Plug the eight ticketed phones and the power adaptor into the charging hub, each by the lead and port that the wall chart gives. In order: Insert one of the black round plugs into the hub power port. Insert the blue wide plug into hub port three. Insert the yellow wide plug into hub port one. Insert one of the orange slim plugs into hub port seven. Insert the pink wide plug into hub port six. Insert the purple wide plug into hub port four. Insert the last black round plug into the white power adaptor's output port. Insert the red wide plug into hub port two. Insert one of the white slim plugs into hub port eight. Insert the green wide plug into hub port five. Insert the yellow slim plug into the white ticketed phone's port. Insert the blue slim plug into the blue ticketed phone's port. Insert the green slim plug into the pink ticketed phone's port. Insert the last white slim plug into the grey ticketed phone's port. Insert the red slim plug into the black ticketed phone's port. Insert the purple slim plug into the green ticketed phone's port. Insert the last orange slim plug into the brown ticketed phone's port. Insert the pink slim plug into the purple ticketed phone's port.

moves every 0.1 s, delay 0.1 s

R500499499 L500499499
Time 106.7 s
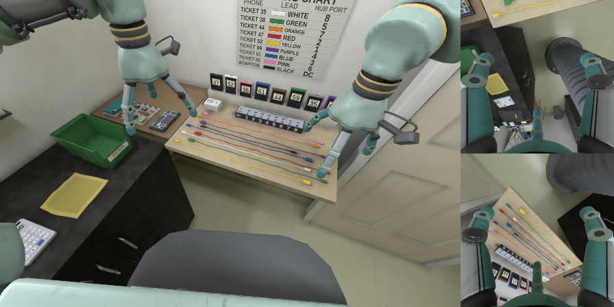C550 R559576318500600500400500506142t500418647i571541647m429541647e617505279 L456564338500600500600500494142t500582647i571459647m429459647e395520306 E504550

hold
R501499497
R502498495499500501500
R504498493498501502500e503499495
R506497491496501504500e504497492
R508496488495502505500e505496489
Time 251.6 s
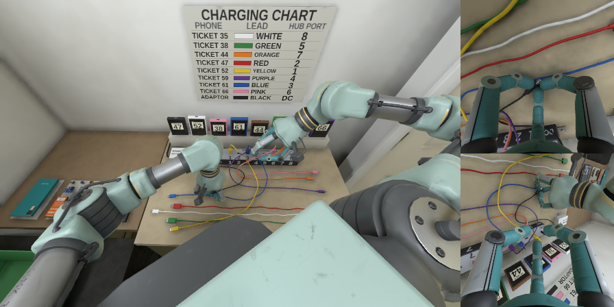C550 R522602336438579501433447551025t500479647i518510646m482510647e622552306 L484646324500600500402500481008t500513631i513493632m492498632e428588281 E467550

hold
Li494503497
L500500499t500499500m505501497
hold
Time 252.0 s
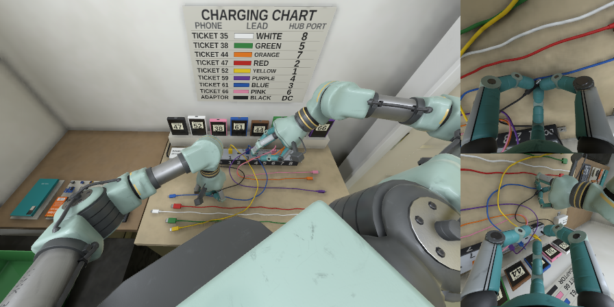C550 R522602336438579501433447551025t500479647i518510646m482510647e622552306 L484646324500600500402500481007t500513631i513493632m492498632e428588281 E467550

hold
Lm506500497
Lt500499499
hold
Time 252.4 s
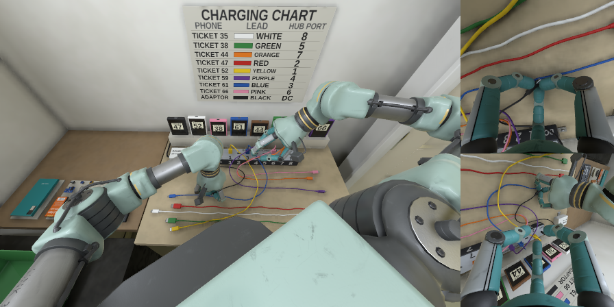C550 R522602336438579501433447551025t500479647i518510646m482510647e622552306 L484646324500600500402500481007t500513631i513494632m493499632e429588281 E467550

Lt500499500
hold
hold
R490498498t500496500i503502500m497502500 L499496498
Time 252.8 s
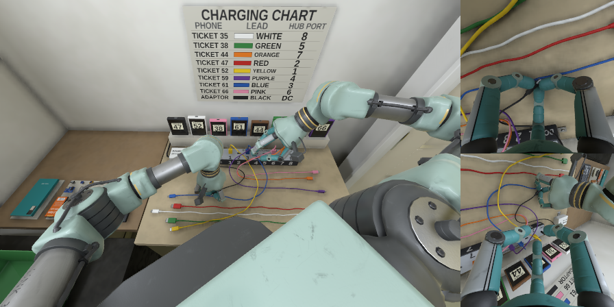C550 R522602336438579501433447551025t500479647i518510646m482510647e622552306 L484646324500600500402500481007t500512631i513494632m493499632e429588281 E467550

R479498498 L499492498500500499500
R465498499t500497500 L496485500501501497500
R456498499 L492478503501501494500
R451497499 L484474507501503488500
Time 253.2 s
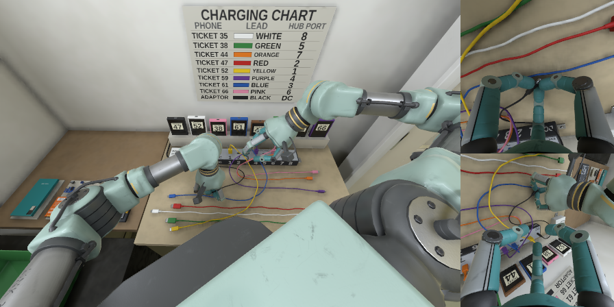C550 R512601336439579501433447552032t500476647i521512646m479512647e615549316 L483642325503600501402503482007t500512631i513494632m493499632e426586281 E467550

R450496498 L477473511501504481500
R451496498 L471474514502505476500
R451497499e455486540 L470476515502505474500
R451497499 L469478515503505474500
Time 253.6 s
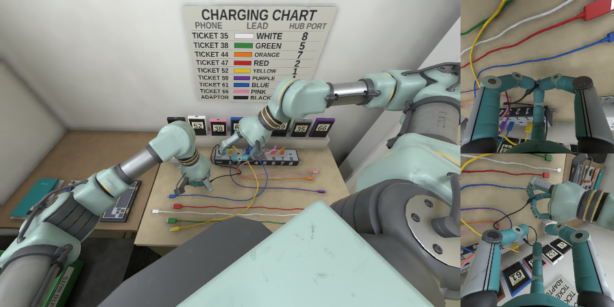C550 R495601336439579501433447552032t500476647i521512646m479512647e601545331 L475633329528596501405527487007t500512631i513494632m493499632e414588275 E467550

R452497500 L471479515503506474500
R452497499 L470479515503506474500
R452497499500499500500 L471479515503506474500
R452497498 L470479515502505474500
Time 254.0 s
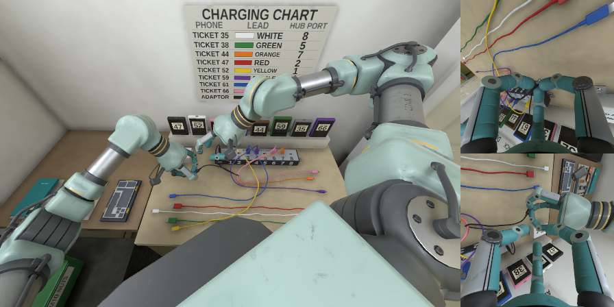C550 R478600336439579501433447551033t500476647i521512646m479512647e583541343 L466626335556583501417556495007t500512631i513494632m493499632e408590270 E467550

R453497499 L472480515502505474500
R459497499 L476483512502504478500
R469497498 L482486509502503483500
R482497498 L490491504502502490500
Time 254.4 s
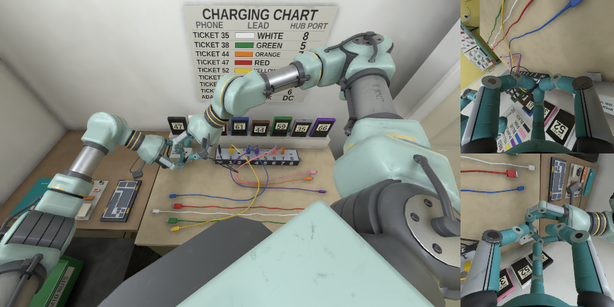C550 R464600337439579500432447551033t500476647i521512646m479512647e568539348 L458620340577564499436577500006t500512631i513494632m493499632e408589270 E467550

L496494501501501496500
hold
hold
R500499498 L500499498
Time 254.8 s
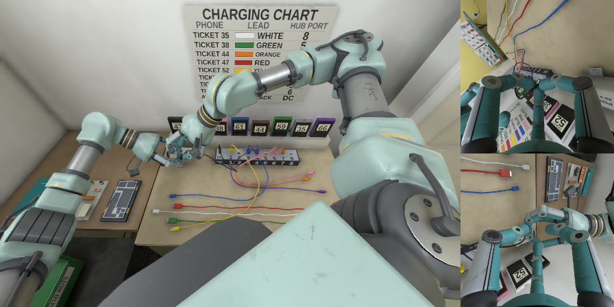C550 R462599337439579501432447551033t500476647i521512646m479512647e566539349 L457618341579561499439579501006t500512631i513494632m493499632e408589271 E467550

hold
hold
R499499498
R499500497
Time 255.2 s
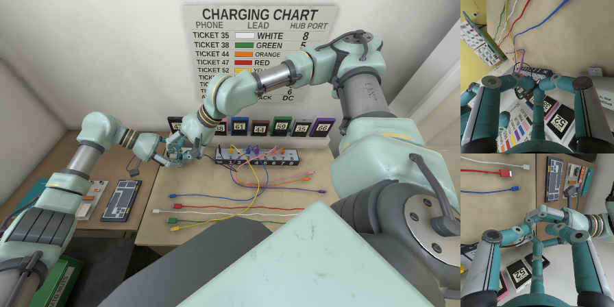C550 R462599337439579501432447551033t500476647i521512646m479512647e566539349 L457619341579561499439579501006t500512631i513494632m493499632e409589271 E467550

hold
hold
hold
R501501502496499500500t500504500i497498500m503498500
R501504505491498500500t500503499i496498499m505497498
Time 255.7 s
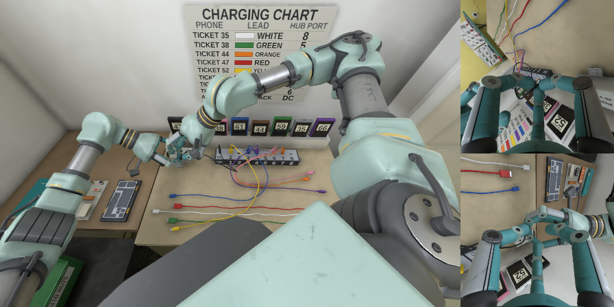C550 R462600336439579500432447551032t500476647i521512646m479512647e565539349 L457618341579561499439579501006t500512631i513494632m493499632e408589271 E467550

R502508510485496499500t500503500i498499500m503498500
R502510512482495499500t500503499i496498498m505497498
R502510515480494499500t500507497i491495496m509495496
R502510514480494500500t500501499i498499499m502499499
